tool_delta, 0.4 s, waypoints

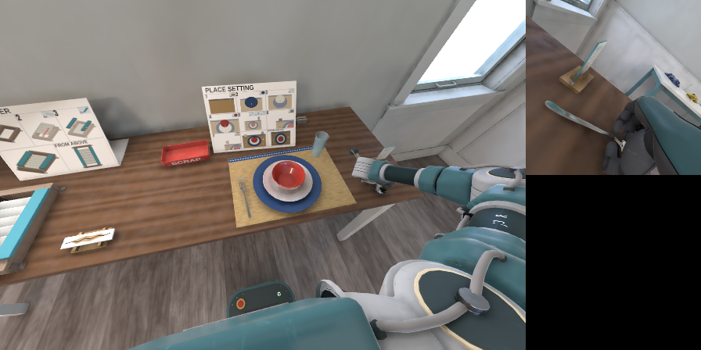R 497 656 422, 23 97 6, 94 -24 23, 6, tips 17 32 107, 18 63 108, 6 43 74, -10 40 66, -21 39 60. Base. Camera 665, 0 82 58, 100 0 0

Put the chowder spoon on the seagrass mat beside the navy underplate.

R500500500500500500494t500504500i501490500m500500500l500500500 B500500500
